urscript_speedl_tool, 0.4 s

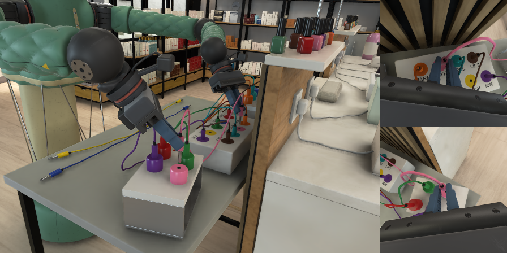R -17 239 494, 63 77 13, 20 0 -98, 12. L 165 286 840, 40 76 -51, -79 0 -62, 12. Camera 425, 2 39 92, 100 -4 0

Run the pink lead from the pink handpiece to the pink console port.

speedl(in_tool([-0.003, 0.000, 0.002, 0.00, 0.00, 0.00]), a=5) # right
rq_move(255) # right
speedl(in_tool([-0.003, 0.000, 0.003, 0.00, 0.00, 0.00]), a=5) # left
rq_move(255) # left
